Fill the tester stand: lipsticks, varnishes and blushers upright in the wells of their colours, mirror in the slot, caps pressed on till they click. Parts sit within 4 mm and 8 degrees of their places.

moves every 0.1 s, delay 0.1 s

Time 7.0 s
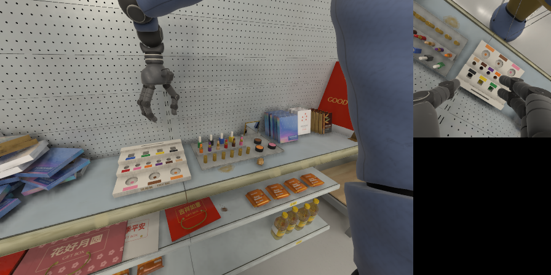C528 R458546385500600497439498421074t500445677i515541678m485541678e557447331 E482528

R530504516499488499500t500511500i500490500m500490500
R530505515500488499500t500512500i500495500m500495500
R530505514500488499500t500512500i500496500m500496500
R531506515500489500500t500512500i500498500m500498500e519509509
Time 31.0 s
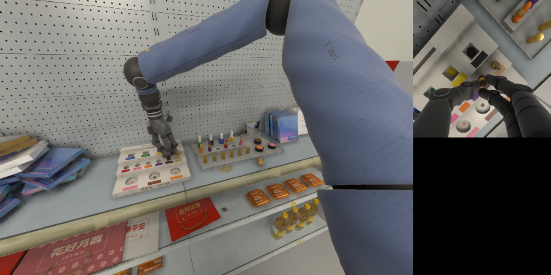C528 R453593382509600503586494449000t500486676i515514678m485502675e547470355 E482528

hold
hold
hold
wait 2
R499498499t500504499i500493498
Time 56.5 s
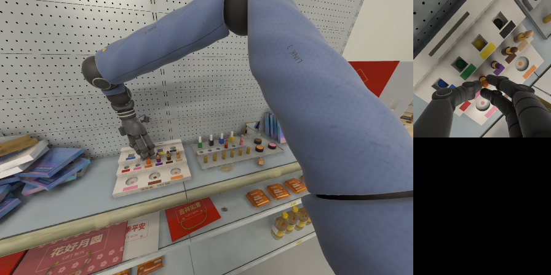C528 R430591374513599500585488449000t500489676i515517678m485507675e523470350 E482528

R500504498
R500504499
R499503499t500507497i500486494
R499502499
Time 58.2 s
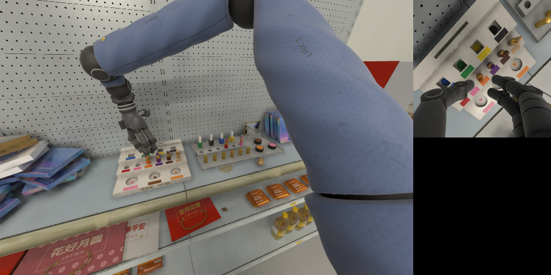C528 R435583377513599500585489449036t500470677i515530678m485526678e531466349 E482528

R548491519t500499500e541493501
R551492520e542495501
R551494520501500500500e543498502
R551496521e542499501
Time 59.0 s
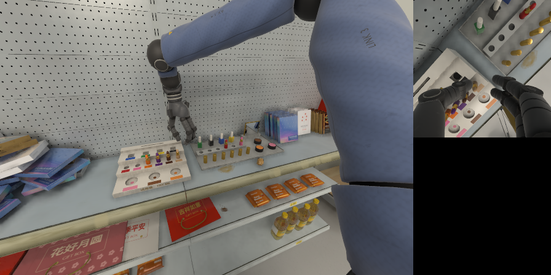C528 R477579395510599499585490449039t500469677i515530679m485529678e568464348 E482528

R552498520e537504497
R551498520e535505496
R551499521500501500500e534506496
R551500521e533506495
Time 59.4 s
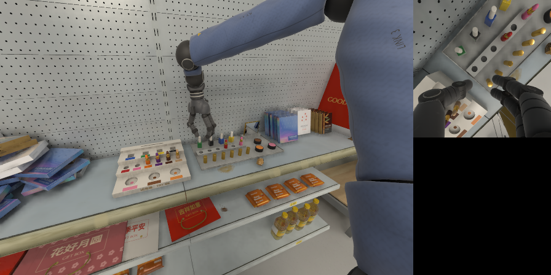C528 R499579404510600498585491449039t500469677i515530679m485529678e584465346 E482528

R551500521501500500500e531506495
R551501520e530507496
R551501520e529508496
R550502520500500500500e526509496
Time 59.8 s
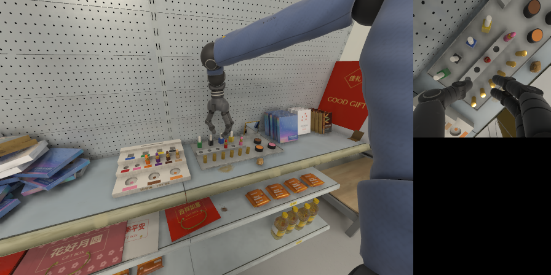C528 R521580413508600498585492448039t500469677i515530679m485529678e597468343 E482528

R549504520e525510497
R544505518e521510498
R540506515501500500500e519511499
R530508511e516512502
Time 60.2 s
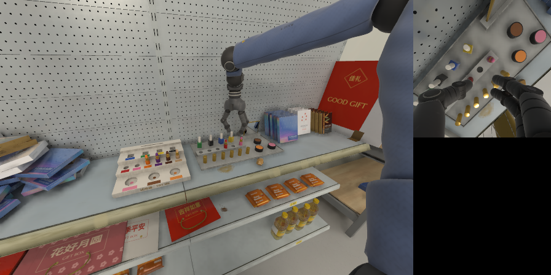C528 R541582422507600498585493449039t500469677i515530679m485529678e607471341 E482528

R521509508e513513505
R510509504
R503508501
hold
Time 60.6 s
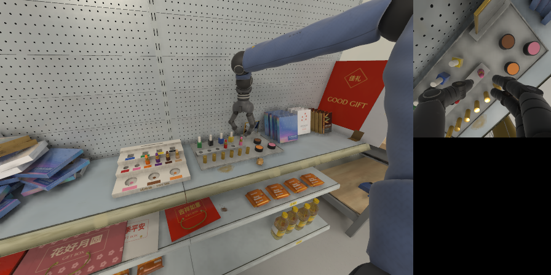C528 R549587425507600498585493449039t500469677i515530679m485529678e611475343 E482528

hold
R499498498
hold
hold
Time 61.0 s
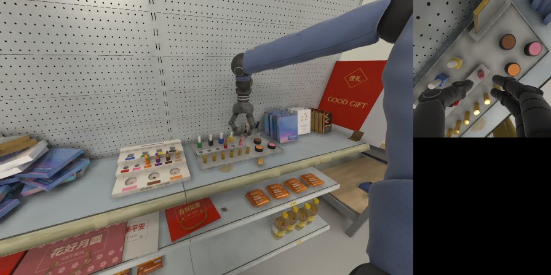C528 R549587425508600499585493449039t500469677i515530679m485529678e611475343 E482528

R498506499t500504500i500495500m500497501
R498513499t500505500i500494500m500496501
R499518498t500505500i500494499m500496500
R499516498t500505500i500494500m500494500e508517510
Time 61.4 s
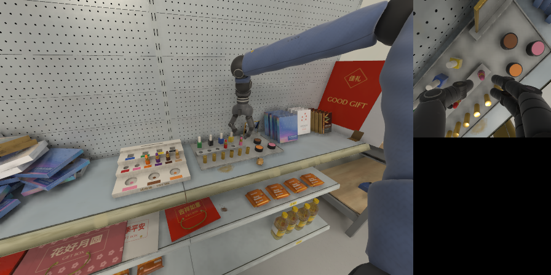C528 R549592425508600499585493449032t500472677i515526679m485527678e612478345 E482528

R499513498t500505500i500494500m500494500e510520510
R500510499t500505500i500495500m500495500e509518508
R499506499t500505500i500494500m500494500
R499501499t500505500i500494500m500494500
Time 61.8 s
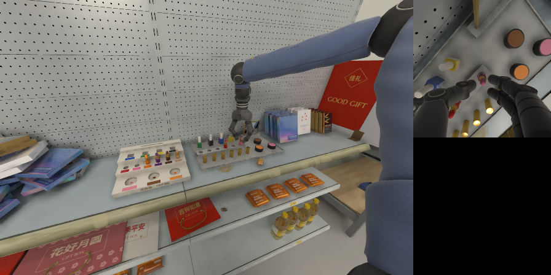C528 R549598425508600499585493449020t500478677i515520678m485521678e614483347 E482528

R499499498t500505500i500494500
Rt500505500i500495500m500494500
Rt500501500i500499500m500499500
Rt500504498i500496498m500496498
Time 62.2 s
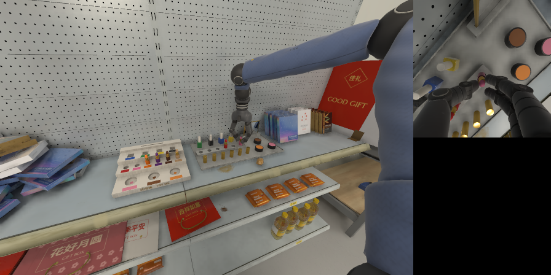C528 R549598425508600499585493449009t500483677i515515679m485515678e615484348 E482528

Rt500508496i500492496m500494497
R499498499t500511495i500490496m500492497
R499496499t500509496
R499493499
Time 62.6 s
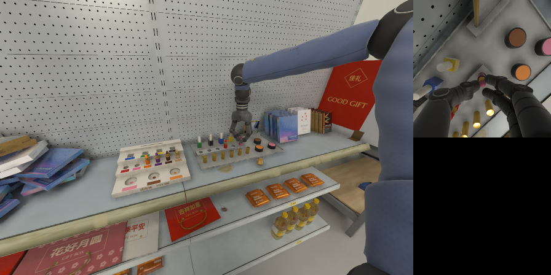C528 R549598425508600499585493449003t500486675i515514678m485509676e615483347 E482528

R499489499t500508497i500490496
R499486498
R499485498i500489496
R500486498
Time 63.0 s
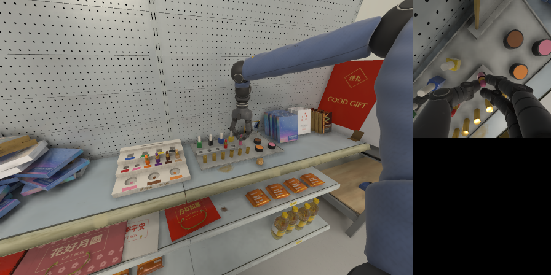C528 R549594425507600499586493449002t500486675i515514678m485506675e614482346 E482528

R500490499
R499494499
R499496499
hold
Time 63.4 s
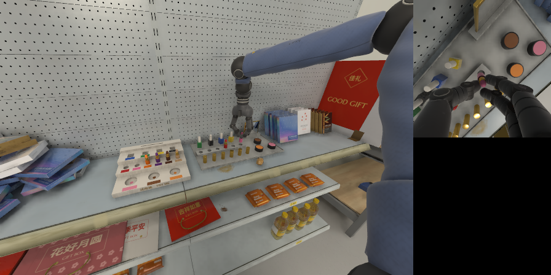C528 R549591425507600499585493449002t500486675i515514678m485506675e614481346 E482528

hold
hold
R498492498
R496484497
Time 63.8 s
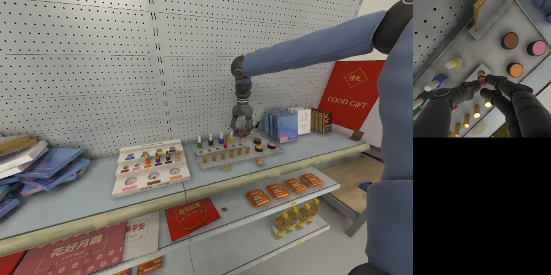C528 R549590425507600499585493449002t500486675i515514678m485506675e614480345 E482528

R487473494
R477466489
R465465485e478481497
R458470481500500499500e473481498
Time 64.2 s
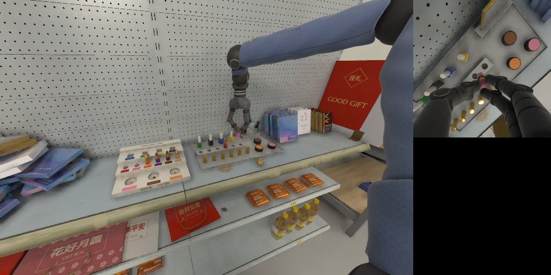C528 R540577421507600499585493449002t500486675i515514678m485506675e608474343 E482528

R452475479e471484501
R450480478e471488503
R450484478e466482499
R449487478500500500500e462479495
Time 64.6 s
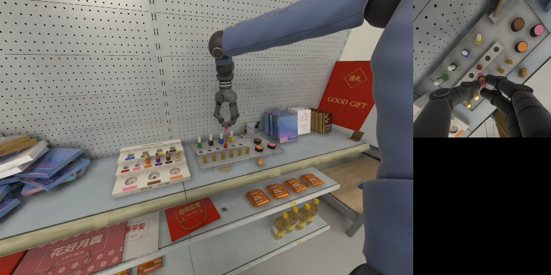C528 R520569413509600499585492449002t500486675i515514678m485506675e595465342 E482528

R448488477e464484498
R448490477500500500500e467492503
R449492477e468495506
R448494477e467497506
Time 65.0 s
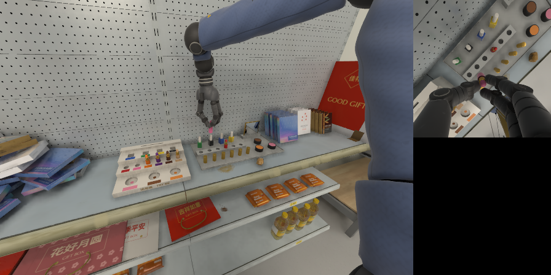C528 R498565404510600500585492449002t500486675i515514678m485506675e580459341 E482528

R447495477e465498506
R447497477500500500500e464499506
R447498477e462500506
R448499477t500507498i500488496m500499500e463501506
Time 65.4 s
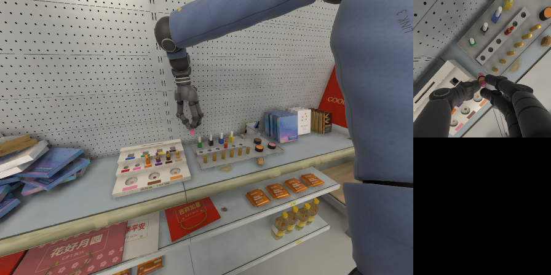C528 R476564394510599500585491449002t500486675i515514678m485506675e564457342 E482528

R448501477e462503506
R448502477e459502503
R448504477500500500500t500508497i500487495m500499500e454496493
R448506477e453496492
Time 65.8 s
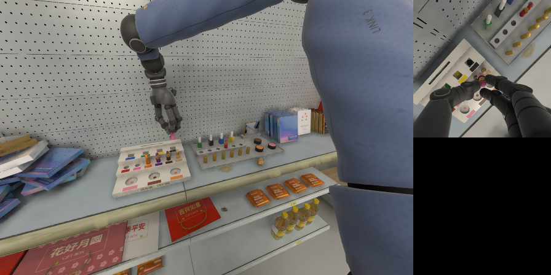C528 R454565385511599500585491448001t500486676i515514678m485505675e545456341 E482528

R448508477e456503498
R448511478
R450515479500500500500
R454519480
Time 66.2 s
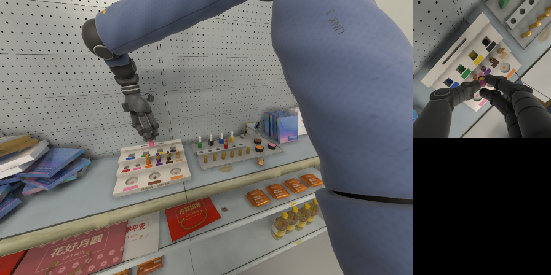C528 R432571376511599500585490448001t500486676i515514678m485505675e526458340 E482528

R461525482
R472528487
R485528493
R495524497e494514511
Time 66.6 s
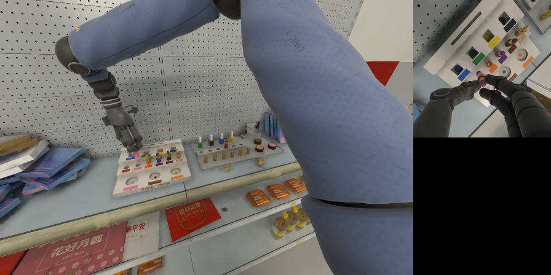C528 R420582371512599500585490448001t500486676i515514678m485505675e515466343 E482528

R500518498
R500510498
R499504499
hold
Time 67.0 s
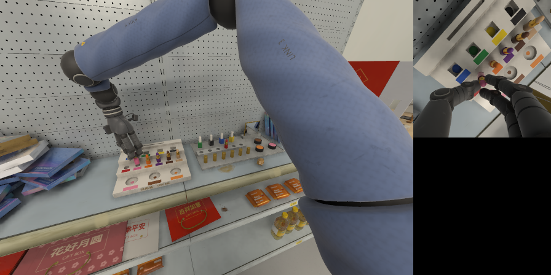C528 R420588371511599500585490448001t500486676i515514678m485505675e515468346 E482528

hold
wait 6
R500500498
R501501497i500486494
R501503497500500501500
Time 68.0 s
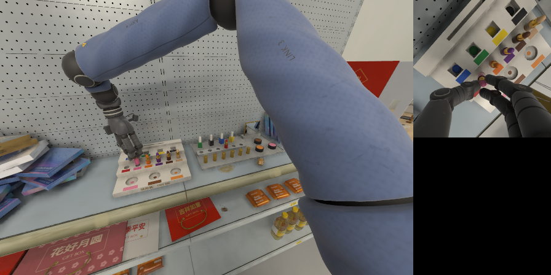C528 R420588371511599500585490448001t500486676i515514678m485505675e515468346 E482528

R500503497
R500503499
R499503499
R499504499
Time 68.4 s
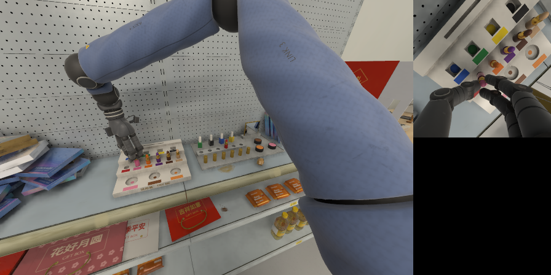C528 R420590370510599500585491449001t500486676i515514678m485505675e516469347 E482528

R499504498
R500503499
R500503499
R500504499
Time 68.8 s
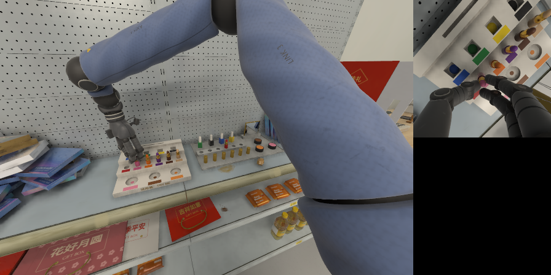C528 R420592370510599500585491448001t500486676i515514678m485505675e516470348 E482528

R499504498
R499503498
hold
hold
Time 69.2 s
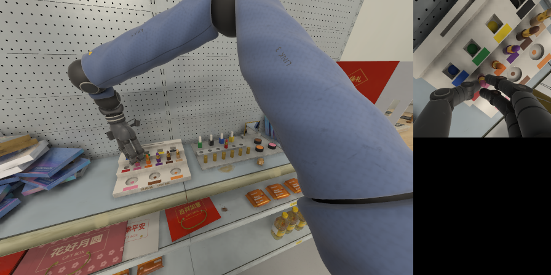C528 R420594370510599500585491448001t500486676i515514678m485505675e516471349 E482528

hold
Rt500506498i500489496
R499498499t500502499i500496499
R499497499t500499500i500501500m500501500
R500496499t500498500i500502500m500502500
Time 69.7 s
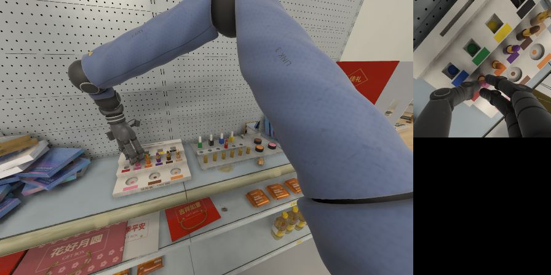C528 R420593370510599500585491449002t500485676i515515679m485505675e516471349 E482528

R500491499t500497499i500503499m500504500
R500485499t500496499i500504499m500505500
R501477499500501500500t500487500i500511499m500517502
R505472501t500486501i500513500m500520502
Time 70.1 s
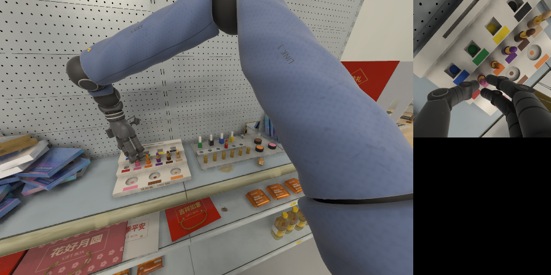C528 R420589370510599500585491448009t500482675i515518678m485509675e517468347 E482528

R518471507500502500500m500518502
R533476513499502500500e529487497
R545481519499502500500m500505501e538489500
R548486520500502500500e540492502
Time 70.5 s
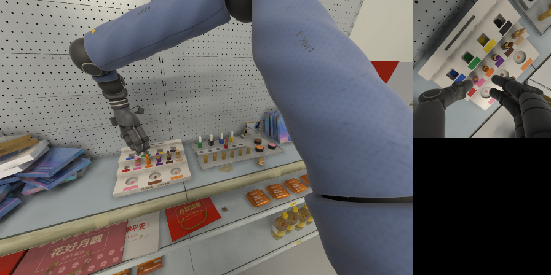C528 R430578375510600499584491446038t500469676i515530678m485528677e530463345 E482528

R549490521500502500500e541495503
R550492521500503500500e540496502
R550494520
R550494521500502499500
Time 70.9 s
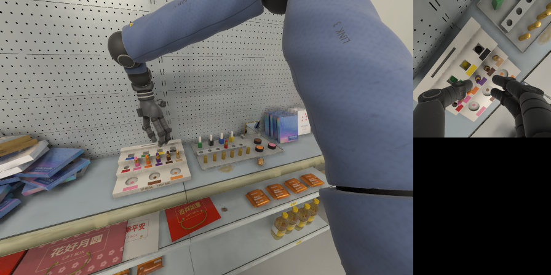C528 R451575384508600498582492443039t500469677i515530678m485529678e548460346 E482528

R550496521500502499500
R549498521500502500500
R550499521501502500500e536501499
R550499521501502499500e533501497
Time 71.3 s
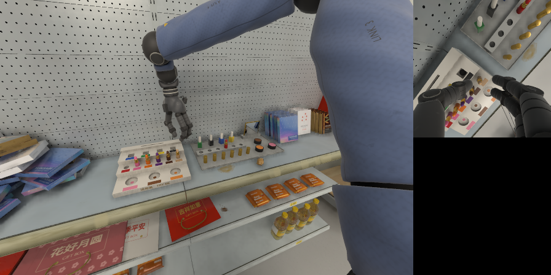C528 R473574394508600498580492441039t500469677i515530678m485529678e566461346 E482528

R549499520500502499500e531503498
R550501521500502499500e532506499
R550502521500502500500e532506499
R550504521500502500500e531508499
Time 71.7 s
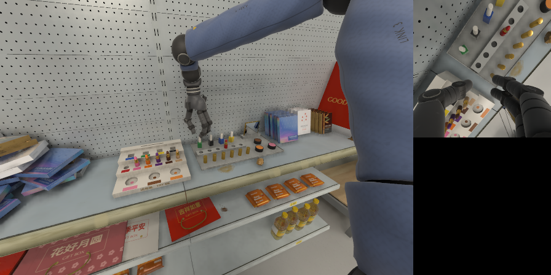C528 R495575403508600498579492439039t500469677i515530678m485529678e580462344 E482528

R549506521501502500500e528509499
R547508520501502499500
R542510517501502499500
R536512515501502499500
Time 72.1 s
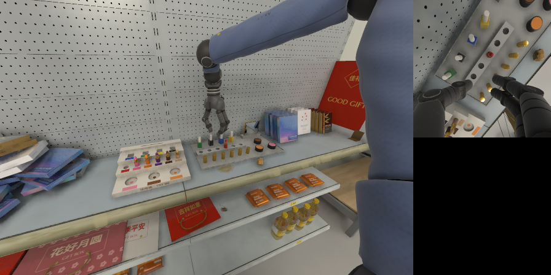C528 R516578413507600497577493436039t500469677i515530678m485529678e593466344 E482528

R526515510500502500500
R516516505500502500500
R507513502
R501508500
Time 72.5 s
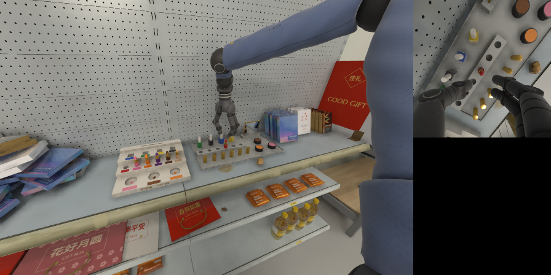C528 R526585417507600497575493434039t500469677i515530678m485529678e598470345 E482528

R498503498
hold
hold
hold
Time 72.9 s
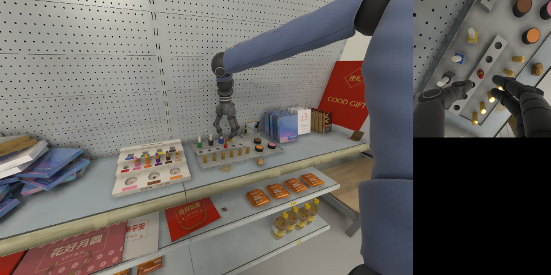C528 R526587417507600497575493434039t500469677i515530678m485529678e598471346 E482528

hold
R499506500t500505500i500495500m500495500e502510508
R499514500e507519514
R499519500501500499500t500505500e507520515
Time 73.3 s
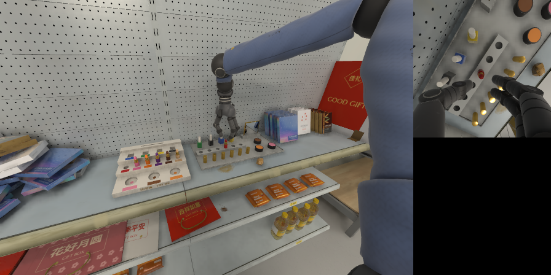C528 R526590418507600497575493434032t500472676i515527678m485526678e599474349 E482528

R499518499t500505500i500495500m500495500e503515511
R499514498t500505500i500495500m500495500e501510508
R499510498t500505500i500495500e501508505
R499505499t500505500i500495500m500495500e501506504
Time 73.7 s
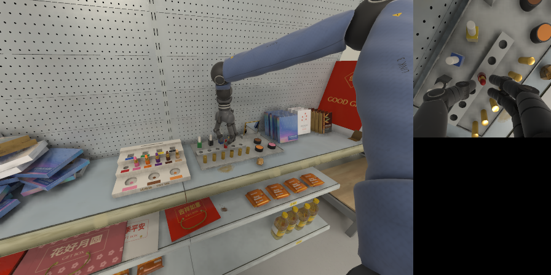C528 R525597418508600498575493434021t500478676i515522678m485521678e600478351 E482528

R500503499t500505500i500495500m500495500e501505503
Rt500505500i500495500e501503502
Rt500505500i500495500m500495500
Rt500504500i500495500m500495500
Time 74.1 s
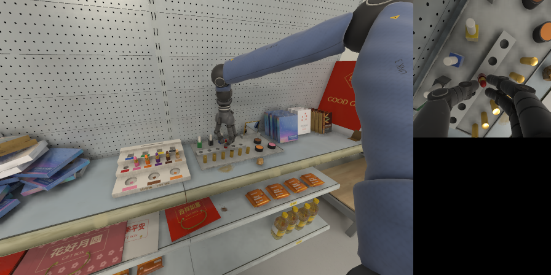C528 R526598418508600498575493434011t500483676i515516678m485516678e600479352 E482528

Rt500501500i500499500m500499500
Rt500504498i500496498m500498499
Rt500509496i500493497m500495498
R499496498t500511495i500491496m500493497
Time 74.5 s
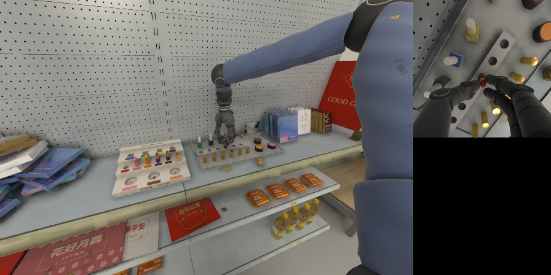C528 R526598418508600498575493434006t500486676i515515678m485513677e600479352 E482528

R499494498i500491497
R499489499i500490496m500496498
R499486499t500508497i500489496
R499485498m500499500
